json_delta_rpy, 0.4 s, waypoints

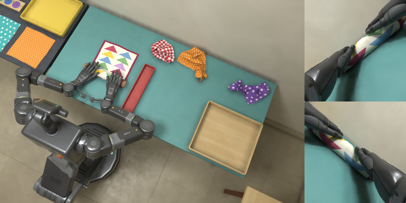R 497 -75 -4, 50 12 -86, 84 19 51, 30, tips 55 104 74, 27 143 97, 4 154 102, -17 145 98, -40 123 85. L 496 88 -12, 51 -11 -85, -84 17 -52, 29, tips 55 -105 73, 27 -143 96, 4 -153 102, -18 -145 98, -40 -123 85. Base. Camera 71 -559 1626, 25 11 -96, 43 -90 1

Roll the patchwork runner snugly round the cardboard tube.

{"right": {"position": {"x": 15.5, "y": 0.2, "z": -0.8}, "rotation": {"roll": 0.0, "pitch": -0.1, "yaw": 0.0}, "thumb": {"thumb_x": 0.3, "thumb_y": -0.1, "thumb_z": 0.0}, "index": {"index_x": 0.1, "index_y": 0.1, "index_z": -0.1}, "middle": {"middle_x": 0.1, "middle_y": -0.7, "middle_z": 0.4}, "ring": {"ring_x": -0.5, "ring_y": 0.1, "ring_z": 0.2}, "little": {"little_x": -0.1, "little_y": -0.3, "little_z": 0.4}}, "left": {"position": {"x": 15.6, "y": 0.8, "z": -1.8}, "rotation": {"roll": 0.1, "pitch": 0.1, "yaw": 0.1}, "grip": 0.31, "thumb": {"thumb_x": 1.0, "thumb_y": 1.1, "thumb_z": 1.2}, "index": {"index_x": -0.1, "index_y": 0.0, "index_z": 0.0}, "middle": {"middle_x": -0.1, "middle_y": -0.1, "middle_z": -0.1}, "ring": {"ring_x": 0.2, "ring_y": 0.9, "ring_z": 0.5}}, "base": {"forward": 0.1, "left": 0.1, "turn_left": 0.0}}
